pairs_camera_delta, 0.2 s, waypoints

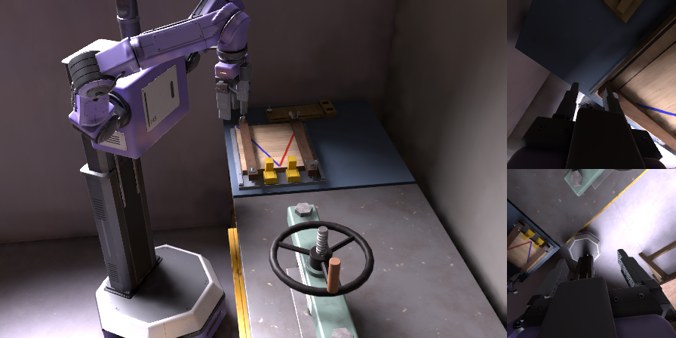R -49 -161 1370, 2 82 57, -40 53 -75, 94. L -57 -254 2294, 1 82 57, 59 45 -67, 47. Base. Camera 1197, -1 -82 -57

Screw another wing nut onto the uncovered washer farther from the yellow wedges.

R: position x=+0 y=+0 z=+0 rotation rx=+0.0 ry=+0.0 rz=+0.0 | L: position x=+19 y=+4 z=-6 rotation rx=+0.2 ry=+0.1 rz=-0.1 grip=+1 | base forward=+0 left=+0 turn_left=+0.0
